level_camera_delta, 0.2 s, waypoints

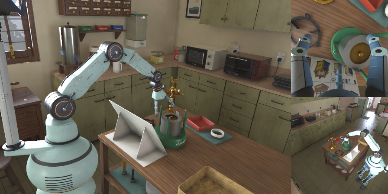R 143 633 1358, 27 95 15, 50 -1 -87, 142, tips 0 -82 146, 71 41 147, -71 41 147. Base. Camera 846, 2 38 93, 100 -5 0

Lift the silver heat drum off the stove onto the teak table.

R550461454489520526500t500499500i500500500m500500500 B500500500
